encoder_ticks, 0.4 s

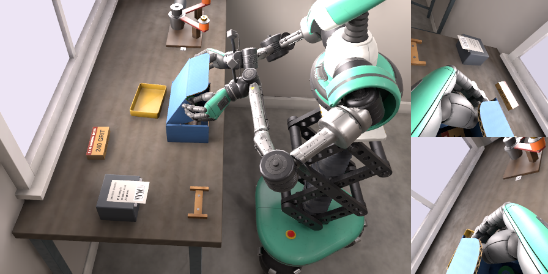R joints 43 26 -51 124 -20 -104 150, 542 -104 1023, 90 28 -34, 22 -96 -19, 0, tips 15 39 125, 20 52 124, 4 54 125, -12 55 121, -27 53 109. L joints 68 37 -75 125 1 -109 172, 539 104 1023, 89 -27 -36, -22 -96 19, 0, tips 16 -39 124, 21 -52 126, 4 -54 125, -13 -54 121, -28 -51 109. Torso joints 244. Base. Camera 444 1022 1905, 3 -66 -75, -100 -5 1
2536,2343,1469,3463,1822,870,3760,0,15,39,125,20,52,124,4,54,125,-12,55,121,-27,53,109,2827,2468,1197,3465,2060,813,4010,0,16,-39,124,21,-52,126,4,-54,125,-13,-54,121,-28,-51,109,244,0,0,2048

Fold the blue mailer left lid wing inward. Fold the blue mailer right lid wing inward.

2379,2384,1432,3465,1561,1036,3885,0,17,58,118,20,45,121,4,47,122,-13,53,121,-27,53,109,2591,2469,1229,3475,1682,912,4011,0,19,-56,117,20,-42,121,4,-51,123,-12,-52,121,-28,-51,109,243,0,0,2048
